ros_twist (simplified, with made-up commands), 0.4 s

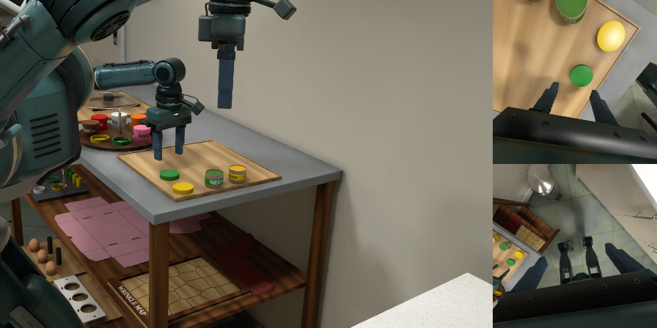R 413 -55 1168, 0 0 -100, 0 -100 0, 110. L 273 429 889, 0 2 -100, -68 -74 -1, 59. Base. Camera 419 -917 1368, 4 94 -35, 100 -2 6

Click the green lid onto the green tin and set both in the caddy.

right_twist: {linear: {x: 0.000, y: 0.000, z: 0.000}, angular: {x: 0.00, y: 0.00, z: 0.00}}
right_gripper: {position: 0.110}
left_twist: {linear: {x: 0.016, y: -0.040, z: -0.001}, angular: {x: -0.01, y: 0.02, z: -0.08}}
left_gripper: {position: 0.059}
cmd_vel: {linear: {x: 0.000, y: 0.000}, angular: {z: 0.000}}
